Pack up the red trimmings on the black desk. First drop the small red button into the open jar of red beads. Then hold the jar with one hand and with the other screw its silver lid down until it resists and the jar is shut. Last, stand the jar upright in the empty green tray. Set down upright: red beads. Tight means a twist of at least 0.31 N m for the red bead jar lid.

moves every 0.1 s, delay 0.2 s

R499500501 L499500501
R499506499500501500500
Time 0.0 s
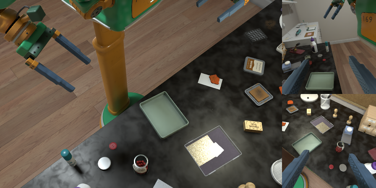C558 R462623341570567476469498405080e464560367 L550627407422522442441503581080e568632480

R499516495500503500494
R498527490500506500500
R497537487500508500496
R497544484500509501500
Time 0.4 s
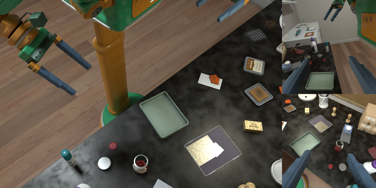C558 R462628340569567474466498406074e463561366 L550627407422522442441503580080e568632480

R496548483501510501496
R497550484501510501500
R499551486500510501496
R502550489500511501500
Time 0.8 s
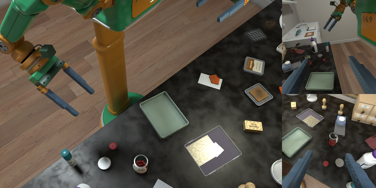C558 R461647332566567465454499411066e457568357 L550627406422522442441503580080e568632480

R506550492500511500495
R511550497500510500500
R514549501500510500495
R517547503499511500500
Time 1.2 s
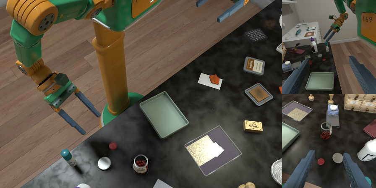C558 R463668327561566456441500419057e446580350 L550627406422522442441503580080e568632480

R519546504499511499497
R518542504500510499500
R515536503500508499500
R511528500500505500500
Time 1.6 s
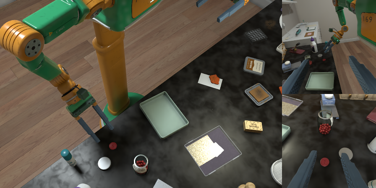C558 R470689328554564445429500430049e433599348 L550627406422522442441503581080e568632480

R506521498
R503513498500501500500 L500500501
R501505500
hold
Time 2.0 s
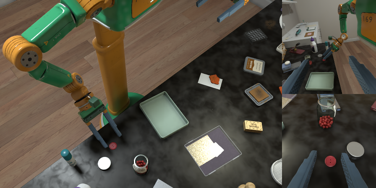C558 R474701327550564442424500435049e426615353 L550627407422522442441503581080e568632480

R499500501
R499500501500500500493
R499504499
R498511496500500500492
R498514495
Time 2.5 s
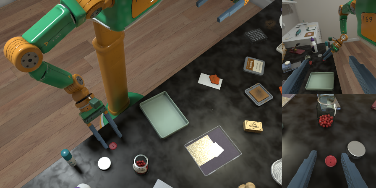C558 R475701327550564442424500435042e425617354 L550627406422522442441503581080e568632480

R498514497
R499509499
hold
R499501501500500501488
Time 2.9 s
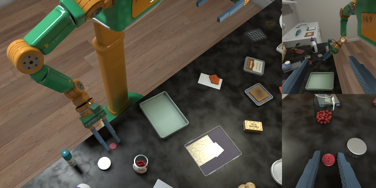C558 R474707325550564442424501435034e424622356 L550627406422522442441503581080e568632480

hold
hold
hold
R499489500500499500494
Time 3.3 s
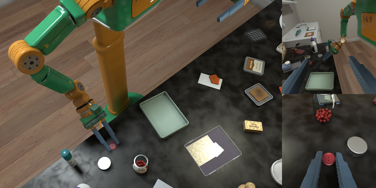C558 R474708325550564442424500435026e424622356 L550627407422522442441503581080e568632480

R500476501
R501462501500497500500
R503452500500496500500
R509449495500493500500
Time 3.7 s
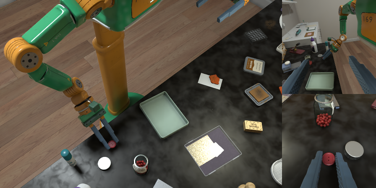C558 R474701325550565443425500434026e425617354 L550627406422522442441503581080e568632480

R517453489499491499500
R527469481499490499500
R532488476499490499500
R528499478499492499500
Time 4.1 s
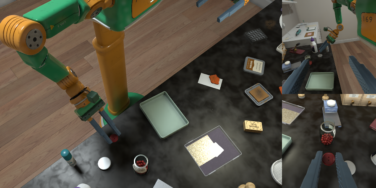C558 R479681322556565449432500426026e436594348 L550627406422522442441503581080e568632480

R519502484499494499500
R509501492
hold
R500499502500500500500
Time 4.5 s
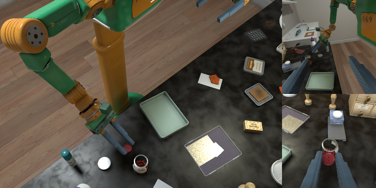C558 R490680313562564454440500420026e437594347 L550627406422522442441503581080e568632480

hold
R501500500
R506501494
R512502489499500500500e490514502
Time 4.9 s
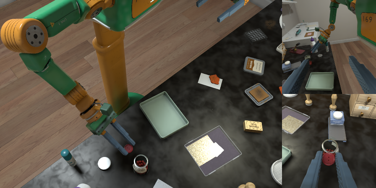C558 R490680313562564454440500420026e437594347 L550627407422522442441503581080e568632480

R515502486e479526507
R518501487e478533509
R515500492e488529506
R511500496500499499500
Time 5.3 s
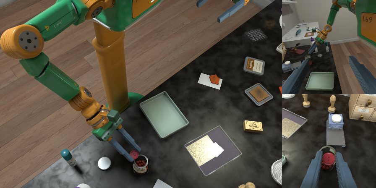C558 R495682308561564454440499420026e433600348 L550627406422522442441503581080e568632480

hold
hold
R499500501
hold
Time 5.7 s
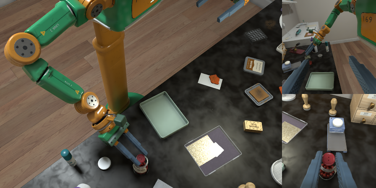C558 R499682306562564455440500420026e429608350 L550627406422522442441503581080e568632480

hold
hold
hold
R495491503500501500510
R489485505500503501500
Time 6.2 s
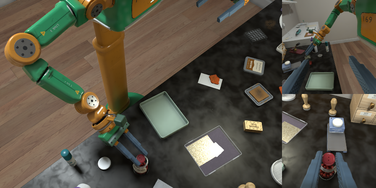C558 R499682306561564454440500420026e429609350 L550627406422522442441503581080e568632480

R475487506502511502500
R462495506503520502509
R455507505503525502500e510482498
R454520504502525502512e509500494
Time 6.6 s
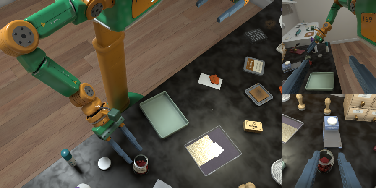C558 R492677307555566449432500427044e430599350 L550627406422522442441503581080e568632480

R459531503501522501500e500523495
R465537503500519501508
R471537503499516501500
R478532503499512500500
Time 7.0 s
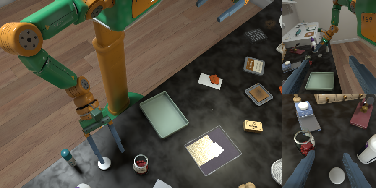C558 R475687309536567435412501453064e432598349 L550627407422522442441503581080e568632480

R487525503500507500500
R494517502
R498509501500501501500
hold
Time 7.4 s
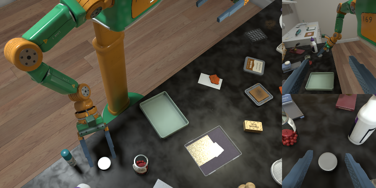C558 R467699309526567430406500466065e427614352 L550627406422522442441503581080e568632480

hold
R500499501
hold
hold
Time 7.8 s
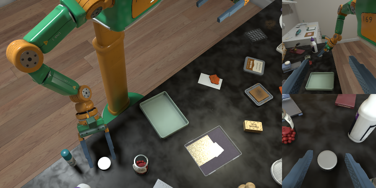C558 R467701309525567430406500466065e426617353 L550627406422522442441503581080e568632480

R500499501
hold
R499499502
hold
hold
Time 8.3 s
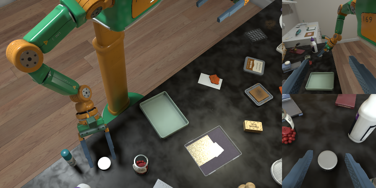C558 R467701310525567430406500466065e426617353 L550627406422522442441503581080e568632480

hold
R501506499500500500492
R503513497500500500484
R502514497
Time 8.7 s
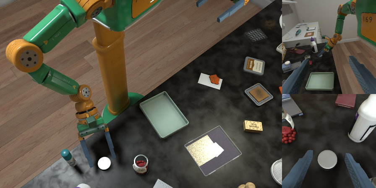C558 R467701310525567430406500466061e426616353 L550627406422522442441503581080e568632480

R500512499
R500507501
hold
hold
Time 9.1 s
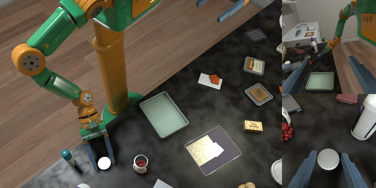C558 R468707308525567430406500466049e426623355 L550627406422522442441503581080e568632480

R499499501500500500482
hold
hold
hold
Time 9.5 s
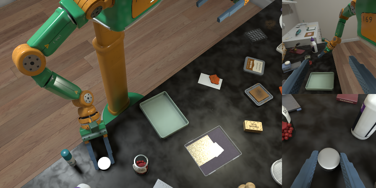C558 R468707309525567430406500466043e426624355 L550627406422522442441503581080e568632480

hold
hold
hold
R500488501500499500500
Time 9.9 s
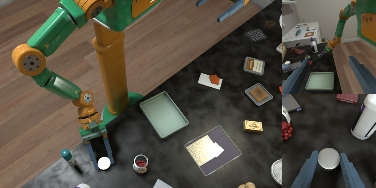C558 R467707309525567430406500466042e426623355 L550627406422522442441503581080e568632480

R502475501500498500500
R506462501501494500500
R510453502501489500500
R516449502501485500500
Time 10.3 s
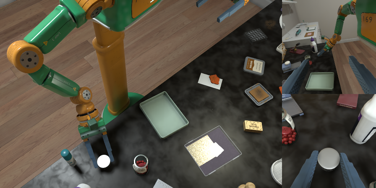C558 R468700309526567431407500464043e426618353 L550627406422522442441503581080e568632480

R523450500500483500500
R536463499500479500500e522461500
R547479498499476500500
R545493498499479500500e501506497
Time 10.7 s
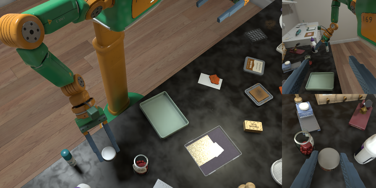C558 R477679308541568439417500445043e435592349 L550627406422522442441503581080e568632480

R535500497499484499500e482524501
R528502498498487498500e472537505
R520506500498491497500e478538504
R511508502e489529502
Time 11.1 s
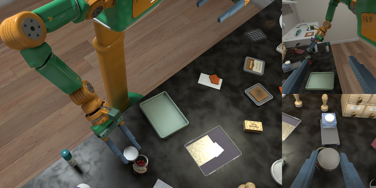C558 R494677307555568452434499424043e436592348 L550627406422522442441503581080e568632480

R504506501500499499500e495515501
hold
hold
hold
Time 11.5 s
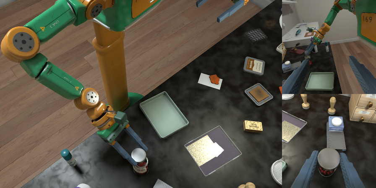C558 R498680307559567455439500421042e430604349 L550627406422522442441503581080e568632480

hold
hold
R498499502
hold
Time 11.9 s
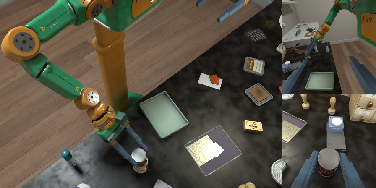C558 R498680307559567455439500421042e430604349 L550627406422522442441503581080e568632480

hold
hold
hold
hold
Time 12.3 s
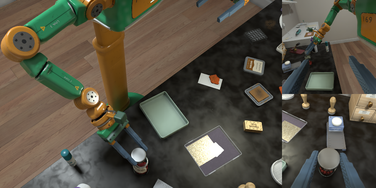C558 R498680307559567455439500421042e430603349 L550627406422522442441503581080e568632480

hold
R500502501
R501504501
R500506500
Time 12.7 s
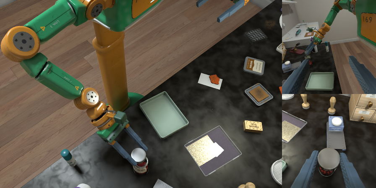C558 R498680307559567455439500421042e430603349 L550627406422522442441503581080e568632480

R499506501
R499505501
R499504502
R499503502
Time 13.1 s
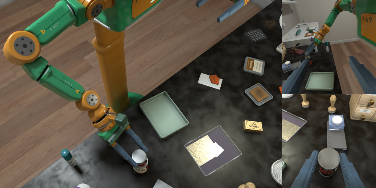C558 R498683307559567455439500421042e429607350 L550627406422522442441503581080e568632480

R498504502
hold
hold
hold
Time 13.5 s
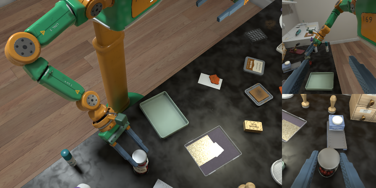C558 R498683307559566454439500421042e429609350 L550627407422522442441503581080e568632480

hold
hold
hold
hold
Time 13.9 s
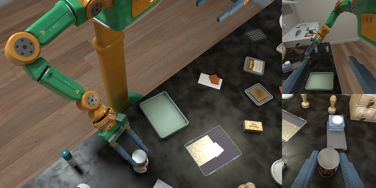C558 R498683307559566454439500421042e429609350 L550627407422522442441503581080e568632480

hold
R498501501
R498499501
R500497500499499499500
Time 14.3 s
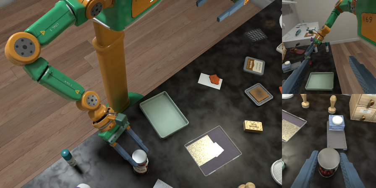C558 R498683307559566454439500421042e429609350 L550627407422522442441503581080e568632480

R502497499498500497500
R502497499498500497500
R501498499498500497500
R500499500498500498500
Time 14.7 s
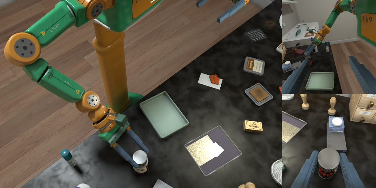C558 R499682306560565454439500421042e429608350 L550627406422522442441503581080e568632480

hold
hold
hold
hold
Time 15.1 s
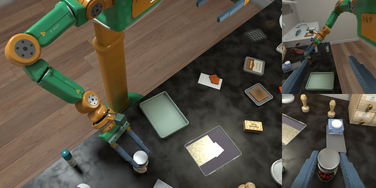C558 R499682306562563452439500421042e429609350 L550627406422522442441503581080e568632480

hold
hold
hold
R500500501
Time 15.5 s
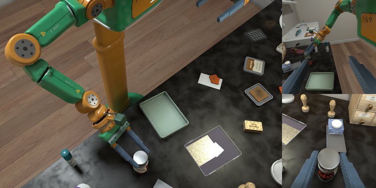C558 R499682306562563453439500421042e429609350 L550627406422522442441503581080e568632480

R500501501
R499502501
R499503501
R499503501
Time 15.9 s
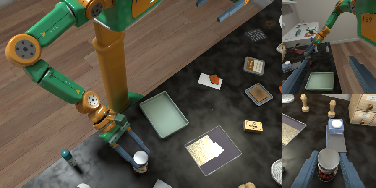C558 R500682306562563453439500421042e429610350 L550627406422522442441503581080e568632480

R499502501
R499501501
hold
hold
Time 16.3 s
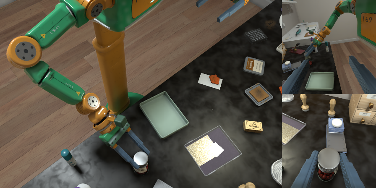C558 R500684305562563453439500421042e429611350 L550627406422522442441503581080e568632480

R499501502
R499503502
R499503501
R499502501
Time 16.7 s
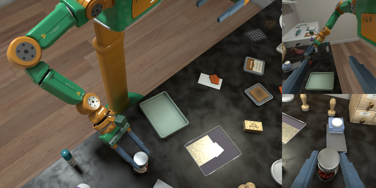C558 R500684306562563453439500421042e429612350 L550627406422522442441503581080e568632480

hold
R499500501500500499513
hold
R499500501500500500500
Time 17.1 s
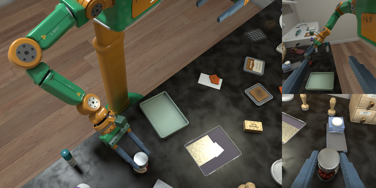C558 R500685306562563453439500421043e428613351 L550627407422522442441503581080e568632480

hold
hold
hold
hold
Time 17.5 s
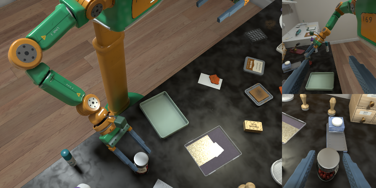C558 R500685306562562453439500421055e428613351 L550627406422522442441503581080e568632480

R499499501500500500524
hold
hold
R499500501499501499500
R500505499495504495500
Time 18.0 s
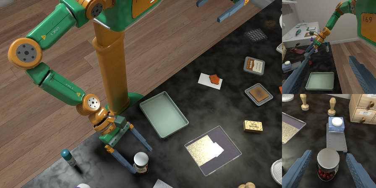C558 R500685306562563453439500421079e428613351 L550627406422522442441503581080e568632480

R501510497490509490500
R502516495486512486500
R501522495485513485500
R500522497488510488500e510550525
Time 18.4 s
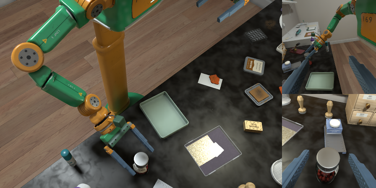C558 R500687305563554445434499425079e428620352 L550627406422522442441503581080e568632480

R500517499492506492483e513532515
R501512500496503496500e510518509
R500510501499501499486e506511506
hold
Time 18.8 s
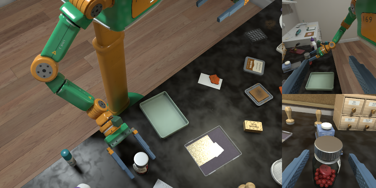C558 R500696303562532428424500434073e431640362 L550627407422522442441503581080e568632480

R498502501501500500479
hold
hold
hold
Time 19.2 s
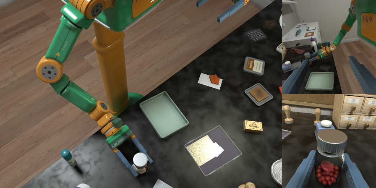C558 R501698304562531428424500435051e432643363 L550627407422522442441503581080e568632480

hold
hold
hold
hold
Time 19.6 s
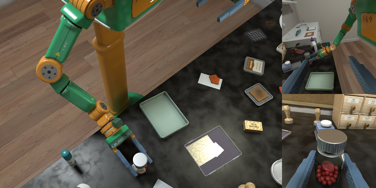C558 R500698304562531428424500435051e432643363 L550627407422522442441503581080e568632480

R500500500
R501501500
hold
R500501501500500500500
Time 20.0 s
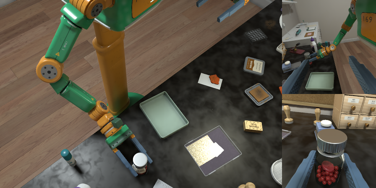C558 R501698303562531428424500435051e432643363 L550627407422522442441503581080e568632480

hold
hold
R500490501 L496505495511497503500
R501481503500499500500 L493510490523494505500
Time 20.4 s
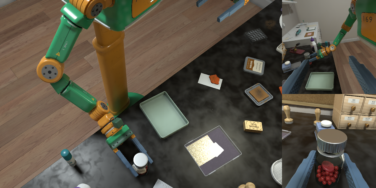C558 R501698303562531427424500435051e433643363 L550627407422522442441503581080e568632480

R505477512500496500500e490480490 L491514486532490507500
R511479524500493500500 L489517485538486509500
R516486534500490500500 L488518485540482509500
R520494541500487500500 L489518484539479508500
